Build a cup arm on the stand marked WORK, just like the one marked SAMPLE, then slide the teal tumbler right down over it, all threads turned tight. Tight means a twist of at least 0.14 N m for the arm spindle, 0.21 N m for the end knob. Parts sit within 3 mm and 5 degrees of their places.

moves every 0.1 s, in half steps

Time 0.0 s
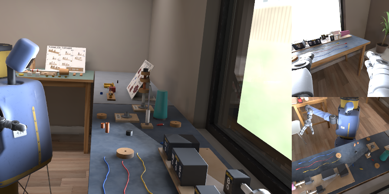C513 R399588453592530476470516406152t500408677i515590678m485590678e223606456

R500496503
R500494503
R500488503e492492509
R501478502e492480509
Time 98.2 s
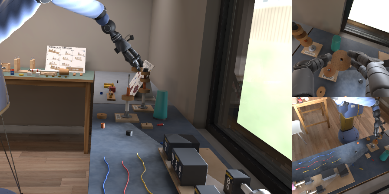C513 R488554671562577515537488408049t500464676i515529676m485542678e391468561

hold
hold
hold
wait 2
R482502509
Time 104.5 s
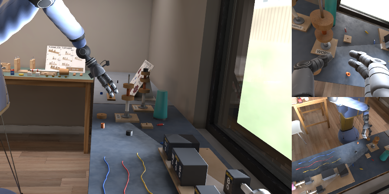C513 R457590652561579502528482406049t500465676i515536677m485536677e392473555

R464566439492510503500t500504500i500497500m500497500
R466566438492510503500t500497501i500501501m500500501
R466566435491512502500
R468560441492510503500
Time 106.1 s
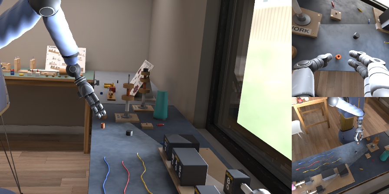C513 R446614629558581488516474405049t500464676i515535678m485535678e397481553

hold
hold
R504512499t500508500i500492500m500491500
R512530499t500511500i500488500m500488500
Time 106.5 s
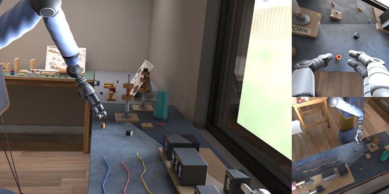C513 R446615629558581488516474405046t500465676i515534678m485533678e398482553

R516546498t500511500i500488500m500487500
R517548500t500511500i500488500m500487500
R513540500t500505500i500496500m500499499e520532497
R506528501t500503499i500497499m500497499e513522498
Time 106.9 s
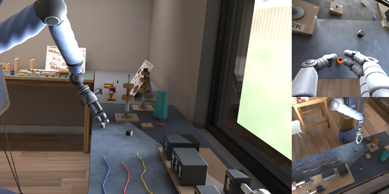C513 R450626629558581488516474405019t500479676i515520678m485520678e403489555

R500512500t500502500i500497500m500496500
Rt500504500i500495500m500496500
Rt500503501m500496501
Rt500499500i500500499m500499500
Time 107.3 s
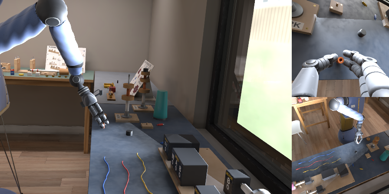C513 R450627629558581488516474405013t500481677i515516678m485517679e404490555

Rt500501499i500499499m500497499
Rt500505498i500498499m500495498
Rt500507498i500496499m500494498
Rt500506498
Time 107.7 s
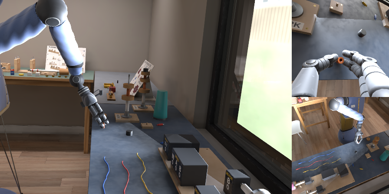C513 R450627629558581488516474405010t500483676i515514677m485517678e404490555

Rt500506498i500496499m500493497
Rm500492497
R497494502
R497478502
R501454504
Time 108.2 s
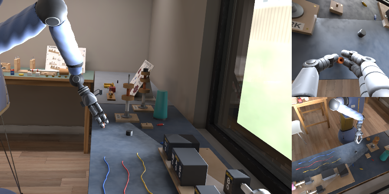C513 R450626629558581488516474405008t500483676i515511676m485517678e403489555

R504426512500498500500
R510410523500496500500e465454484
R519404538500494500500e468452497
R527406550500492500500e473458508
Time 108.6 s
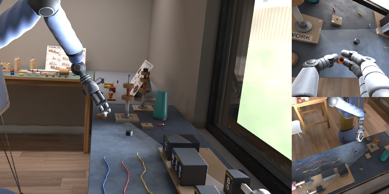C513 R453609633558581490519474405008t500483676i515511676m485517678e397480553

R532406556500492500500
R532408553500492500500
R531408554500492500500
R531406554500490500500e482468519
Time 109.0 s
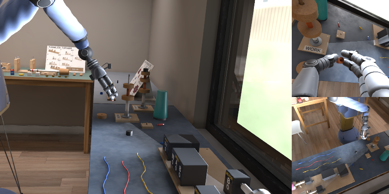C513 R459593643558581492524474406008t500483676i515511676m485517678e392472556

R529408556499490498500
R529408556500490497500
R531410554502492499500
R532408553500492500500e486474528
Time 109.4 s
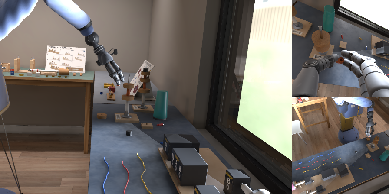C513 R466574654559581496530474408008t500483676i515511676m485517678e388465561

R528412551499492498500
R523422548499492498500
R519440536502494499500
R514458525502496499500
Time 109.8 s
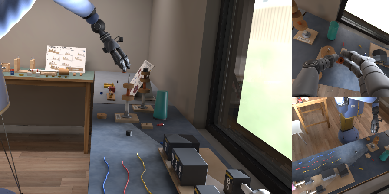C513 R472557664559581499535474410008t500483676i515511676m485517678e386460567

R504480512
hold
hold
hold
